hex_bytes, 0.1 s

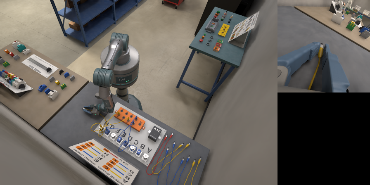R -393 1235 634, -89 42 17, 17 -4 98, 12. Base. Camera 1254, 4 84 55, 100 -5 0

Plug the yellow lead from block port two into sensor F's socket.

82D7FD7EE800800800FFF800800800
